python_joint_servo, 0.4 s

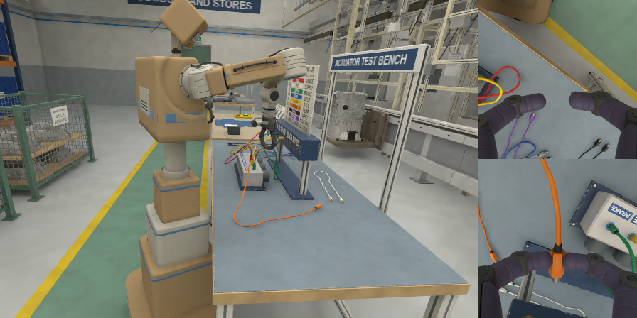R joints 109 34 -108 120 -74 6 86, 350 -225 231, 6 3 -100, 2 100 3, 9, tips 0 -13 129, 0 12 130. L joints 114 61 -111 127 -83 9 82, 303 361 239, 0 0 -100, -29 96 0, 22, tips 0 19 130, 0 -19 131. Torso joints 594. Base. Camera -317 -1133 550, 48 82 -32, 87 -49 5
right.servo_j([1.901, 0.592, -1.892, 2.094, -1.288, 0.107, 1.500])
right.gripper.move(0.009)
right.move_thumb(0.000, -0.013, 0.129)
right.move_index(0.000, 0.012, 0.130)
left.servo_j([1.990, 1.061, -1.937, 2.223, -1.445, 0.155, 1.433])
left.gripper.move(0.022)
left.move_thumb(0.000, 0.019, 0.130)
left.move_index(0.000, -0.019, 0.131)
torso.move(0.594)
base.move(0.000, 0.000, 0.000)

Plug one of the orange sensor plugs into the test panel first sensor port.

right.servo_j([2.117, 0.292, -2.004, 1.838, -1.208, 0.348, 1.925])
right.gripper.move(0.000)
right.move_thumb(0.000, 0.001, 0.121)
right.move_index(0.000, -0.010, 0.115)
left.servo_j([1.995, 1.061, -1.935, 2.225, -1.448, 0.160, 1.435])
left.move_thumb(0.000, 0.020, 0.130)
left.move_index(0.000, -0.020, 0.131)
torso.move(0.593)
